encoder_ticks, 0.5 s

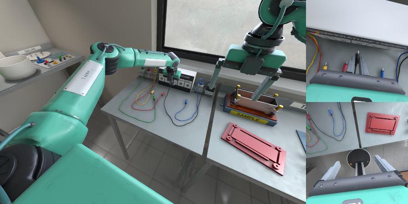R joints 110 24 -81 101 -68 103 -99, 500 -45 1206, 0 0 -100, 0 -100 0, 110. L joints 99 27 -116 62 96 -58 36, 823 248 944, 33 0 -95, 1 -100 0, 13. Torso joints 633. Camera 130 39 1428, 64 34 -69, 47 -89 0
3304,2324,1132,3198,1275,3223,921,110,3170,2354,727,2753,3142,1386,2459,13,633

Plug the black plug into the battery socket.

3304,2324,1132,3198,1275,3223,921,110,3145,2334,736,2704,3144,1393,2434,0,633
